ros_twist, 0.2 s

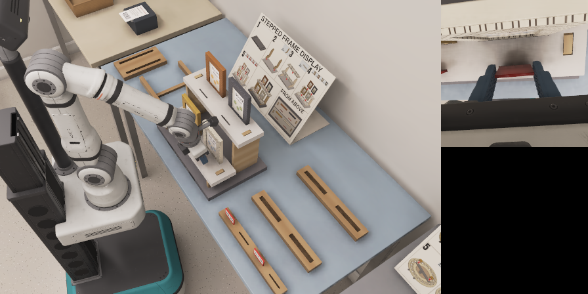R 392 -46 104, 23 15 -96, 28 -96 -8, 49. Base. Camera 234 -872 1252, 16 58 -80, 96 -27 0

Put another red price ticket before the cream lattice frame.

twist: {linear: {x: 0.004, y: 0.005, z: -0.008}, angular: {x: -0.17, y: 0.05, z: 0.00}}
gripper: {position: 0.035}
cmd_vel: {linear: {x: 0.000, y: 0.000}, angular: {z: 0.00}}
